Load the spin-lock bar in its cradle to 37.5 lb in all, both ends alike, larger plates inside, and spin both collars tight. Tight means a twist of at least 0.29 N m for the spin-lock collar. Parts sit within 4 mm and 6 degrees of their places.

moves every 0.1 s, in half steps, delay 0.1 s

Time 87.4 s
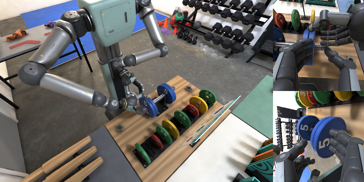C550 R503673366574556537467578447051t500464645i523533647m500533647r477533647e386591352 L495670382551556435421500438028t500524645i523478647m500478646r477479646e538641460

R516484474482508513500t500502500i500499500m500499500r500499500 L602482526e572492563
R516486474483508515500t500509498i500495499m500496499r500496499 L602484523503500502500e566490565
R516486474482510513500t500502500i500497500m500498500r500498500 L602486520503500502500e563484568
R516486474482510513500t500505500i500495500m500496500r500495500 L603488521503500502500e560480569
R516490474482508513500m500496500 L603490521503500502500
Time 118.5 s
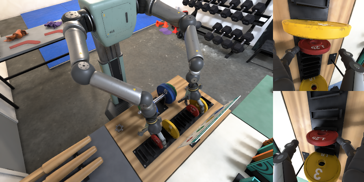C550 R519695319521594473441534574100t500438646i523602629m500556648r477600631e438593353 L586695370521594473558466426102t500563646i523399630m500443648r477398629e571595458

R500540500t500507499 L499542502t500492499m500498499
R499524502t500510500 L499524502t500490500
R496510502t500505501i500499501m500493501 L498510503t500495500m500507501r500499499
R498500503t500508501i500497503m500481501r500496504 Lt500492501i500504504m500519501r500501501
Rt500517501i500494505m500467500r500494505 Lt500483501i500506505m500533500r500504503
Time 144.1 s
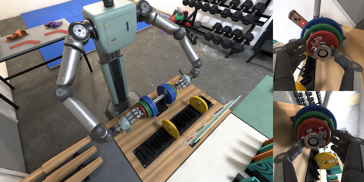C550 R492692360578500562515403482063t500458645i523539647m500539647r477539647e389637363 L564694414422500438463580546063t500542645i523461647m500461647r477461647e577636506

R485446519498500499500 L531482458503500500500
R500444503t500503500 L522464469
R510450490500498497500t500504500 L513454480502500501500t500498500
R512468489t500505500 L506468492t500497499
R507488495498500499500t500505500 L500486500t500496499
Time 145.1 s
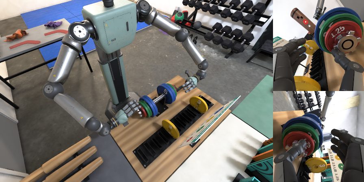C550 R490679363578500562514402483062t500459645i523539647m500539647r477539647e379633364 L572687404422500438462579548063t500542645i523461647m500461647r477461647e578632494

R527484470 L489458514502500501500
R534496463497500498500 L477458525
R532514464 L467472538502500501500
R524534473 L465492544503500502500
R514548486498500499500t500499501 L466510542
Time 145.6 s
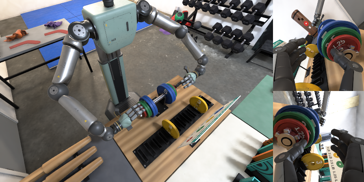C550 R497679354578500563512402484059t500462645i523539647m500539647r477539647e392633360 L567679410422500438462578549060t500539645i523461647m500461647r477461647e579633511

R500552503497500498500 L471530533t500501501
R489550517t500496501 L478546521500500503500t500502501
R478540531498502499500 L491552505503500502500t500504501
R469526542498502499500t500495500 L504556488t500505500
R464502548498500499500t500496500 L518542471500500500500t500504500
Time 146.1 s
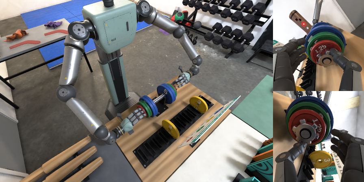C550 R496691356578500562511402486060t500461645i523539647m500539647r477539647e396637361 L561688417422500438460576550060t500539645i523461647m500461647r477461647e577636513

R465482547 L526528462500500500500
R473464537498500499500 L529508457502500501500
R482450526 L531488458
R495442509498500499500t500503499 L526468464
R508444493 L518454474503498500500t500498500
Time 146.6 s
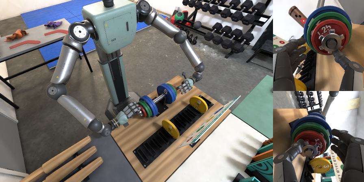C550 R489686366579500562510401488066t500455645i523539647m500539647r477539647e380636365 L568694407422499438459575551065t500544645i523461647m500461647r477461647e576636493

R520454478498498496500t500505499 L506446489t500497499
R530468465t500505500 L494444508502500501500t500496499
R535490459497500498500t500504500 L480456525502500504500
R537508460497500498500 L471466536t500498500
R528528468 L465486544502500501500t500498500
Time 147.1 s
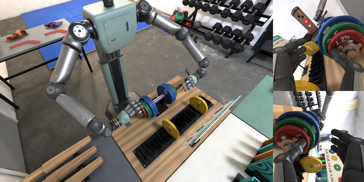C550 R494677359578500563509401489061t500460645i523539647m500539647r477539647e384633362 L569682405422500437458574552062t500542644i523461647m500461647r477461647e579632500

R518542481497502498500 L463504542502500501500
R505552497t500498500 L466526537503502502500
R494552511496500499500 L474540526t500502500
R482544526t500496500 L487550510502500501500t500503501
R472532539498500499500 L501556496502500501500t500504501
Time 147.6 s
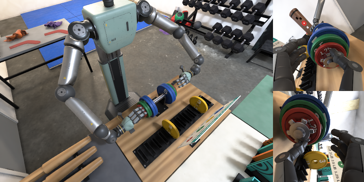C550 R498688355578500562507401492058t500463644i523539647m500539647r477539647e396636361 L561685414422500438457573554058t500538644i523461647m500461647r477461647e577637512

R465512547t500496501 L515548478502500501500t500504501
R465488547498500499500 L523534465t500502500e496498422
R469468542 L529514457e496492425
R478454531500500497500t500501500 L532494457501500498500e493488425
R492446514 L527474463502498501500
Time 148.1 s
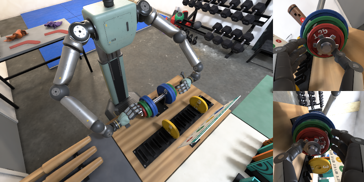C550 R491690366578501562506400494065t500456645i523539647m500539647r477539647e383637365 L565696408421500438456571555064t500543645i523461647m500461647r477461647e576637496

R502446501498500499500t500503500e479476494 L522464469502498501500t500498500
R498456506t500505500e481478495 L520476475t500496500
R489474514497500498500t500506499 L515498481502500501500
R484518520493500492500t500507499 L496532502508500506500t500496500
R485560519486500489500t500503500 L479554527514500511500t500498500
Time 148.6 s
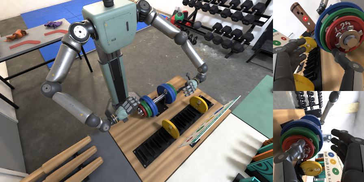C550 R489678369578500562504400495063t500458645i523539647m500539647r477539647e375632366 L572691400422500438455569556063t500542645i523461647m500461647r477461647e575634485

R500574500484500488500t500501500 L463546547516500512500
R518566481483500486500t500499500 L455522556516500512500
R533542465483500486500 L459490554517498514500
R537518458483500489500 L465466547516500512500
R522504472489500494500r500499500 L479470529509502507500
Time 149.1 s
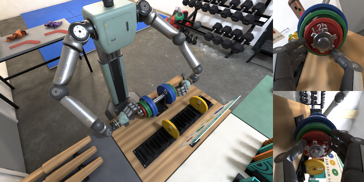C550 R492695365578499562491401510064t500459645i523539647m500541647r477541647e389638364 L562698412422500437447553566061t500541645i523461647m500461647r477461647e575640501

R507500491 L493488509
L497496500
Rm500499500
hold
Rt500502500i500498500m500498500r500498500 L499498502498500499500t500498500i500502500m500502500r500502500
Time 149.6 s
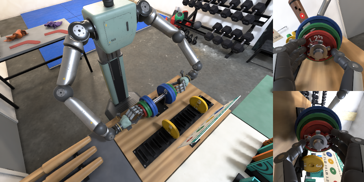C550 R494695362578500562489401513062t500459645i523539647m500539647r477540647e391638363 L560696414422500438446550568061t500541645i523461647m500461647r477461647e575640503

R498498503503500502500t500505500i500495500m500495500r500495500 L500498503492500494500t500495500i500505500m500505500r500505500
R498498503505500504500t500509500i500491500m500492500r500491500 L502496501486500489500t500491500i500509500m500509500r500509500
R499498502503500502500t500511500i500489500m500490500r500489500 L499496502489500491500t500489500i500511500m500511500r500511500
Rt500512500i500488500m500488500r500488500 Lt500488500i500512500m500512500r500512500
Rt500502500i500499500m500498500r500498500 Lt500496500i500502500m500502500r500502500
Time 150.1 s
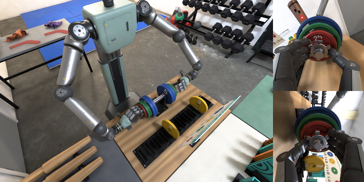C550 R494695362578500562491401511045t500468645i523529647m500531647r477530647e391638363 L561695414422500438449558564044t500532645i523471647m500471647r477471647e575639503

Rt500509498i500495499m500496499r500496499 L499498502t500489497i500504499m500504499r500504499
Rt500518494i500491497m500493497r500492497 Lt500479493i500509497m500509497r500509497
Rt500524492i500487497m500489497r500489497 Lt500474490i500513496m500513496r500513496
R499498502t500524492i500487497m500489497r500489497 Lt500476491
R499498502502500501500t500525491i500485496m500487497r500487497 L499498502498500499500t500474490i500514496m500514496r500514496
R499498502512500510500 L500498503488500490500t500474491
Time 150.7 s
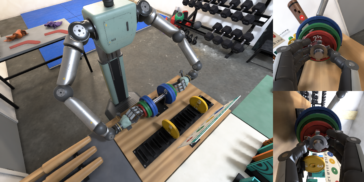C550 R494695362578500562491401511038t500471644i523528646m500527646r477527646e391638363 L560695414422500438449558564038t500529645i523473646m500473646r477473646e575639503

R499498502523500519500 L500498503477500481500
R499498502528500522500t500522492i500486496m500488497r500488497 L499498502472500478500
R499498502528500522500t500517495i500489498m500491498r500491498 L499498502470500476500
R499498502528500522500 L500498503470500476500
R499498502530500524500t500520494i500488497m500490498r500490498 L499498502472500478500
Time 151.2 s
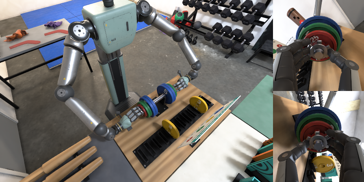C550 R494695362578500562509401488038t500471644i523528646m500527646r477527646e392639364 L560695414421500438462579548038t500529645i523473646m500473646r477473646e576639505

R499498502530500524500t500523492i500486496m500488497r500488497 L500498500472500478500
R499498502528500522500t500522493i500487496m500489497r500489497 L499498502470500476500
R499498502528500522500t500523492m500488497r500488497 L499498502470498476500
R499498502530500524500t500525491i500485496m500487497r500487497 L502498501472498478500
R498498503528500522500 L502496501472500478500
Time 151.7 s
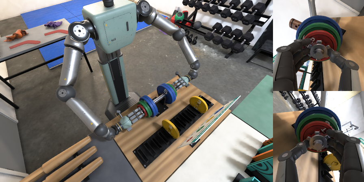C550 R494695362578500562530412462038t500471644i523527646m500527646r477527646e393640364 L560695414422500438480595524038t500529645i523473646m500473646r477473646e576638507

R499498502528500522500 L500496500470500476500
R499498502531500525500t500526491m500486497 L500498500469500475500
R498498503494500495500i500485496r500497499 L499498502508500506500
Rr500502501 Li500508498m500516496
Ri500482495m500483495 Li500503500r500516496
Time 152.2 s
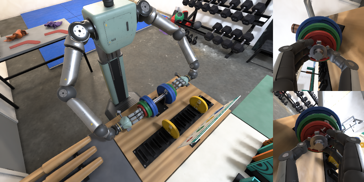C550 R494695362579500562534417456038t500472644i523528647m500528647r477517644e393641365 L560696414422500438488598515038t500528645i523480644m500473646r477472646e577637508

hold
hold
L501496498491500493500
L501496498478500483500
L500496500473500479500
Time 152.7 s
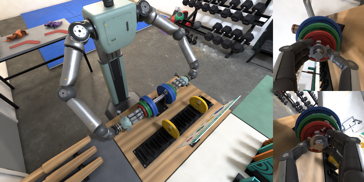C550 R494695362579499562535418455038t500473644i523528647m500528647r477517644e393641365 L560696414422500438493599509038t500528645i523479645m500472646r477472646e577637509

L501496498472500478500
Rm500485496 L501496498470500476500
R499498502502500501500 L499498502506500505500m500515496
Rm500482495r500503501
Lm500517496
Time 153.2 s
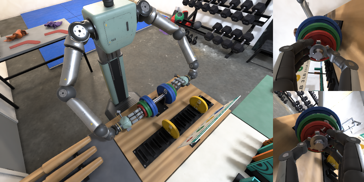C550 R494695362579499562533416457038t500473644i523528647m500528647r477517645e393641365 L560696414422500438499600501038t500528645i523480645m500472647r477472646e577637509

hold
hold
hold
hold
R499498502506500505500 L499498502495500496500
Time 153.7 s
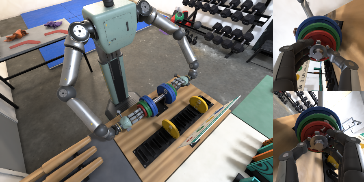C550 R494695362579499562533417456038t500473644i523528647m500528647r477517645e393641365 L560696414422500438500600500038t500528645i523480645m500472647r477472646e577637509

R499498502512500510500 L499498502489500491500
R499498502514500514500 L498498503486500489500
R499498502514500514500t500524491m500484496r500503502 L499498502486500489500
R499498502514500511500 L499498502488500490500m500517495r500517495
hold
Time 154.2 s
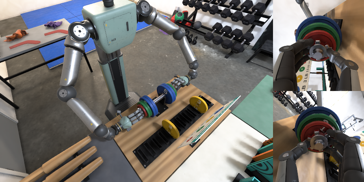C550 R494695362579499561537420452039t500473644i523528647m500529647r477519645e393641365 L560696414422499438504600495038t500528644i523480645m500472647r477472646e577637509

hold
L498496503
Rt500512496i500491498m500492498r500501500 Lt500487496i500501500m500509498r500509498
Rt500499500i500499500m500499500r500500499 Lt500499500i500499500m500500501r500500501
Ri500501500m500501500r500501500 Lt500501500m500499500r500499500
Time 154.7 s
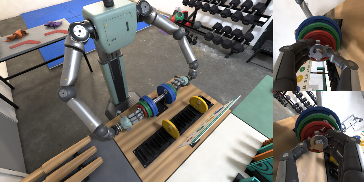C550 R494695362579499561537421451039t500472644i523528647m500529647r477519646e393642365 L560696414422500438504600494039t500528645i523480645m500471647r477472647e577637510

R498498503 Li500499500
Rt500499500i500501500m500501500r500503501 Lt500501500i500498500m500499500r500499500
Ri500501500m500502500 Lm500498500r500499500
Rt500495500i500504500m500506500r500508501 Lt500505500i500493500m500494500r500495500
Rt500490500i500508499m500510499r500517500 Lt500510500i500483501m500490500r500491500
Rt500484500i500513499m500514499r500521501 Lt500516500i500478501m500485500r500489500
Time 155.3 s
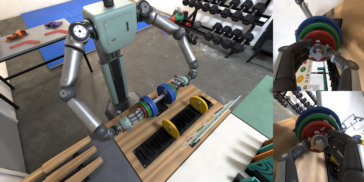C550 R494696362579499562538422450045t500469644i523532647m500532647r477522646e393642365 L560696414422500438505600493043t500530645i523477645m500470647r477468647e577637510

Rt500485500i500508500m500514499r500525500 L499498502t500516499i500477500m500484499r500493499
Rt500493500i500503500m500513499r500523499 Lt500509500i500490500m500494499r500497500
Rt500500501i500499500m500503500r500508499 Lt500501500i500500501m500501500
R499498502502500501500t500503500m500496501r500496500 Lt500497500m500504500
Rm500493501r500492501 Lt500497500i500504500m500504500
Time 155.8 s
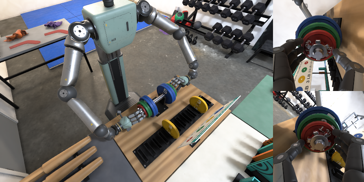C550 R494695362579499562540425448072t500456645i523541647m500546646r477548646e394642365 L560696414422500438507599490070t500544645i523457647m500457646r477459647e577637510

R497498500 L499498504
R497498500
R496498499 L502498504
R493498497r500499500 L505498507
R483498489 L514498514
